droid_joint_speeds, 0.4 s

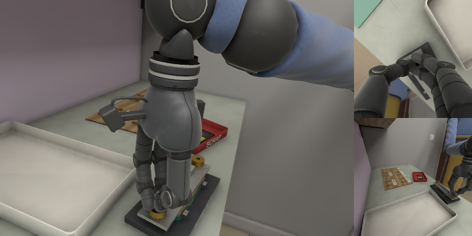R joints 33 -10 -22 68 21 -102 73, 884 48 75, 1 1 -100, 34 -94 0, 0, tips 0 -6 175, 15 4 177, -15 4 177. Torso joints 930. Base. Camera 919 309 318, -16 -91 -39, -99 13 11

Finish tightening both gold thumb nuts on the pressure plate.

[0.08, 0.00, -0.15, -0.13, 0.72, -0.01, 1.26, 1.00, 0.000, 0.006, -0.002, 0.000, -0.004, -0.001, 0.000, -0.001, -0.002, 0.000, 0.000, 0.000, 0.000]
